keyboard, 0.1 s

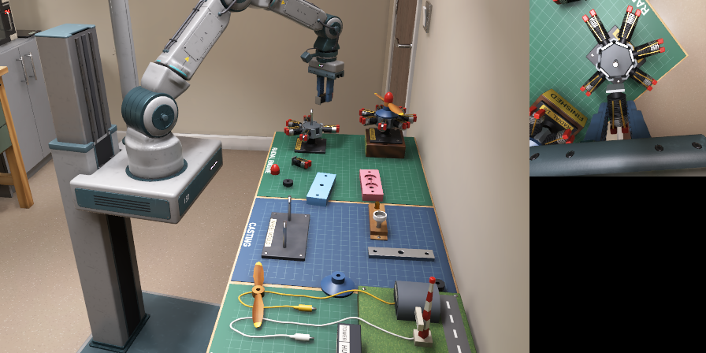R 186 568 1632, -1 100 0, -69 0 73, 25. Base. Camera 1530, -1 47 89, 100 1 0

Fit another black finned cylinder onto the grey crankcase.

> d1 f12 w1 x25
